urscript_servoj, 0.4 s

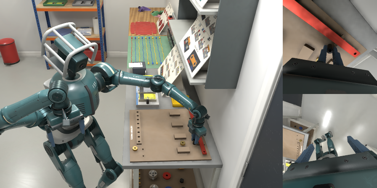R joints 150 58 -111 100 -53 115 -118, 348 -305 402, 0 0 -100, -30 -95 0, 110. L joints 87 30 -103 41 -81 79 73, 622 333 39, 0 0 -100, 89 -46 0, 19. Torso joints 393. Base. Camera 998 -727 1094, -48 67 -56, 81 59 1
servoj([2.6264, 1.0048, -1.9412, 1.7381, -0.9274, 2.0042, -2.0671]) # right
rq_move(0) # right
servoj([1.5232, 0.5215, -1.7899, 0.7132, -1.4145, 1.3835, 1.2735]) # left
rq_move(211) # left
set_torso([0.393])
set_base([0.000, 0.000, 0.0000])

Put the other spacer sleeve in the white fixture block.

servoj([2.6269, 1.0043, -1.9409, 1.7386, -0.9269, 2.0042, -2.0662]) # right
servoj([1.5622, 0.5666, -1.7901, 0.7899, -1.4187, 1.4093, 1.3042]) # left
rq_move(255) # left
set_base([0.000, 0.000, -0.0001])
